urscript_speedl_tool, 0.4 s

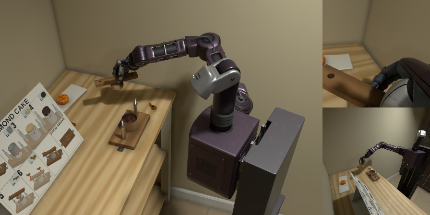R -193 1016 1312, -38 91 -13, -34 -1 94, 26, tips 13 20 104, 19 58 105, 5 58 105, -9 35 47, -18 35 43. Base. Camera 2042, 0 67 74, 100 1 0

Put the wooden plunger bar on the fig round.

speedl(in_tool([0.025, -0.159, -0.063, 0.40, 0.01, -0.90]), a=5)
rq_move(219)
set_thumb([0.000, 0.000, 0.000])
set_index([0.000, 0.000, 0.000])
set_middle([0.000, 0.000, 0.000])
set_ring([0.000, 0.000, 0.000])
set_little([0.000, 0.000, 0.000])
set_base([0.000, 0.000, 0.000])
